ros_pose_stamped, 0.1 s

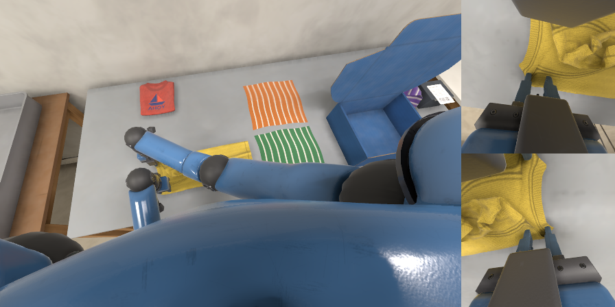R 444 236 818, 0 0 -100, -1 100 0, 28. L 315 224 821, 10 0 -100, 1 -100 0, 28. Base. Camera 88 -12 1594, 39 -8 -92, -20 -98 0
right_pose: {position: {x: 0.4437, y: 0.2363, z: 0.8182}, orientation: {x: 0.003, y: -1.000, z: -0.001, w: 0.000}}
right_gripper: {position: 0.0284}
left_pose: {position: {x: 0.3149, y: 0.2241, z: 0.8209}, orientation: {x: 0.999, y: 0.007, z: 0.049, w: 0.002}}
left_gripper: {position: 0.0281}
base: {forward: 0.0000, left: 0.0000, turn_left: 0.000}

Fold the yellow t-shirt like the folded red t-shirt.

right_pose: {position: {x: 0.4439, y: 0.2365, z: 0.8173}, orientation: {x: 0.003, y: -1.000, z: -0.002, w: 0.000}}
left_pose: {position: {x: 0.3150, y: 0.2242, z: 0.8200}, orientation: {x: 0.999, y: 0.007, z: 0.049, w: 0.002}}
base: {forward: -0.0001, left: -0.0002, turn_left: 0.000}
